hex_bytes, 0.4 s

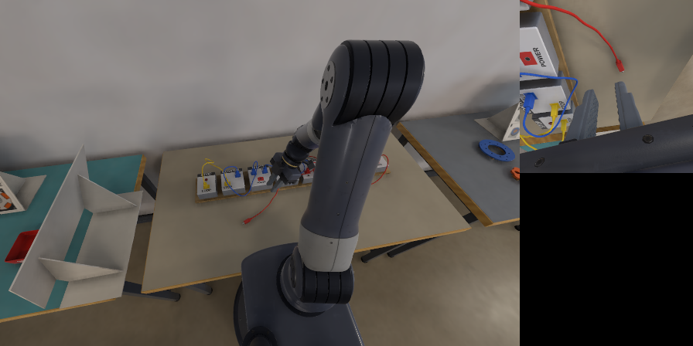R 46 609 381, -42 88 -21, 43 -1 -90, 23. Base. Head -10 54. Camera 770, 0 81 59, 100 0 0

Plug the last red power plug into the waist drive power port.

83686DB0977D46874ECAD800800800800800
